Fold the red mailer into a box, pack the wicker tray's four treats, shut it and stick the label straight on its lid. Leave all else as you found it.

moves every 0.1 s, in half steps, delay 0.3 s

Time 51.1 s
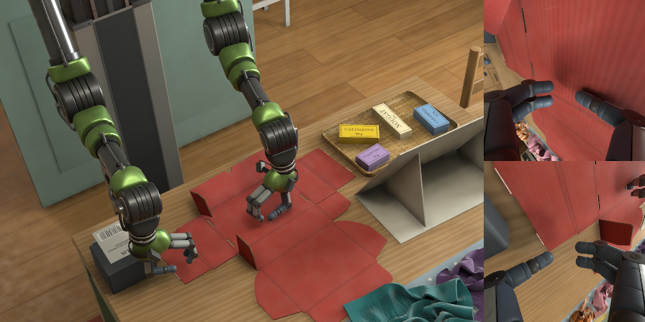C543 R443807499552584515579446529029t500476629i512523631m488523631e388736568 L490815539457579457567560543029t500523630i512478630m488478630e474737630

R513556462519512513500
R515566463519514513500
R513558479
R513542497505504503500
R517526506
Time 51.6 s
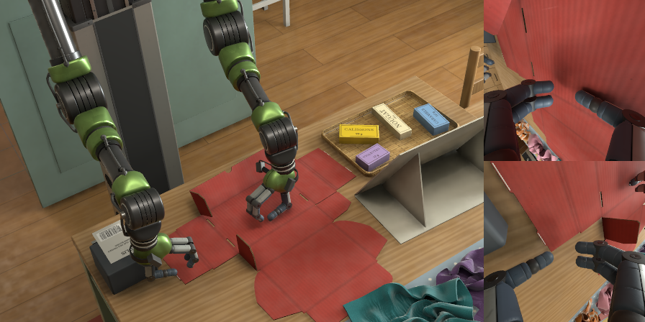C543 R444810497550585517581447524029t500476629i512523631m488523631e391733562 L490815539457579456567560543029t500523630i512478630m488478630e474737630

R521514507
R521512507t500499501
R517512504
R514512503503500497500t500500502
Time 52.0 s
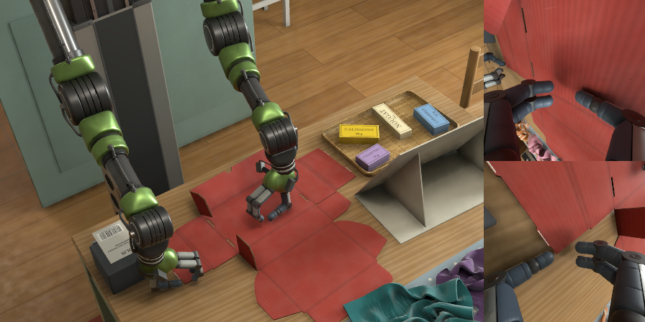C543 R445817495548585520584448518029t500477629i512523631m488523631e396727554 L490815539458579457567560543029t500523630i512478630m488478630e474737630

R512508503505500489500
R510504502507502479500
R508498502509502471500 Lt500516506
R508494502510502467500t500503501
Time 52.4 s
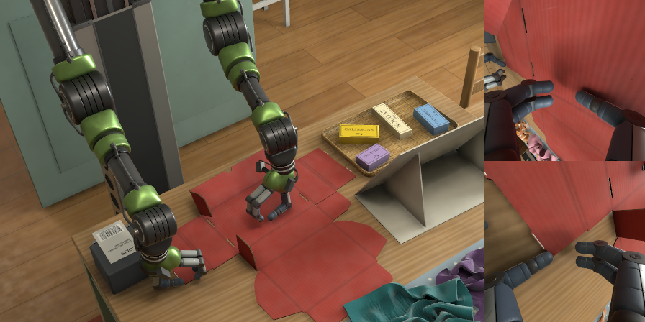C543 R447817496548586520584449518030t500475629i512523631m488523631e397727554 L490815539458579457568560543030t500524630i512478630m488478630e474737630

R508488502509502471500t500504500
R509484504508502477500t500506499
R511482507505496487500t500508498
R515480508504486493500t500509498
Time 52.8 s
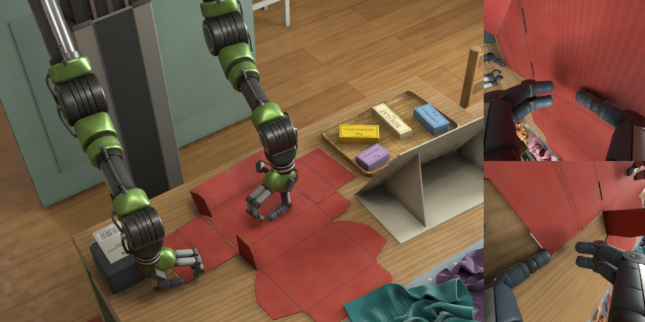C543 R447815496559578522576438516034t500472631i512523631m488523631e393729555 L490815539458580457568560543030t500524630i512478630m488478630e474737630

R518480513502476499500t500510498 Lt500515506
R523476516502468500500t500509498
R526476519502464500500t500507498
R530474522502462500500
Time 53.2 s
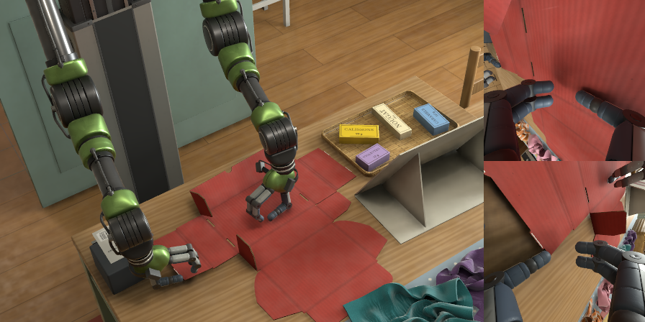C543 R446810496565571526570431516032t500474631i512523631m488523631e390730556 L490815539458580457568560544030t500524630i512478630m488478630e474737630

R531478524502464500500t500502500
R533480525502466500500t500500501
R535482525502476500500t500498502
R537484526t500497502
